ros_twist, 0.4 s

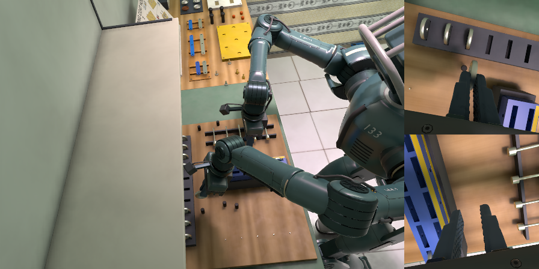R 417 -80 131, 10 1 -99, 0 -100 -1, 22. L 574 88 137, 41 -1 -91, -1 -100 1, 6. Base. Camera 522 566 969, 4 -64 -77, -99 7 -11

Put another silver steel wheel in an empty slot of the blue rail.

right_twist: {linear: {x: 0.216, y: -0.065, z: -0.030}, angular: {x: 0.00, y: -0.45, z: 0.00}}
right_gripper: {position: 0.022}
left_twist: {linear: {x: -0.216, y: -0.006, z: 0.026}, angular: {x: 0.01, y: 0.48, z: -0.01}}
left_gripper: {position: 0.000}
cmd_vel: {linear: {x: 0.000, y: 0.000}, angular: {z: 0.000}}
